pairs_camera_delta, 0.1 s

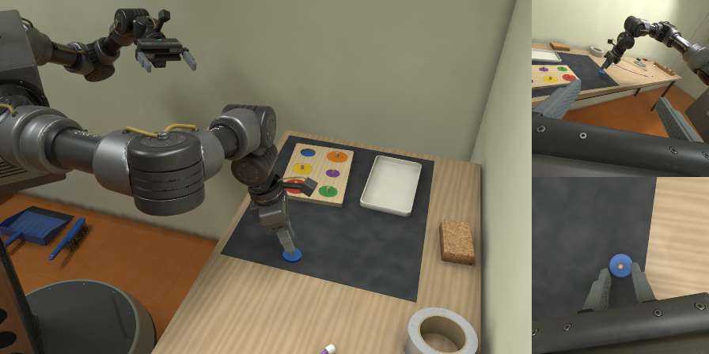R 47 130 1072, 32 77 55, -1 58 -81, 30. L -244 -286 1333, 45 60 -66, -87 13 -47, 110. Camera 778, 1 -81 -58

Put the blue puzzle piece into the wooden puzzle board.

R: position x=+1 y=+3 z=+2 | L: position x=+0 y=+0 z=+0
